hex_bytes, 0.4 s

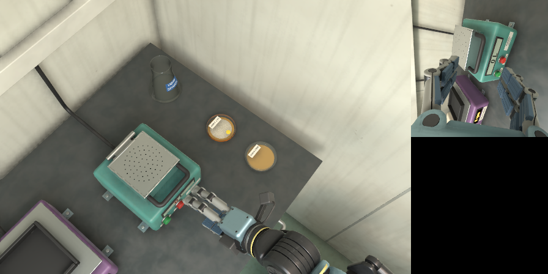R -14 856 217, -63 58 52, 45 82 -36, 80. Camera 1884, -1 91 42, 100 1 0

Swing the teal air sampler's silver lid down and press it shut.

80380C7AB800800800546
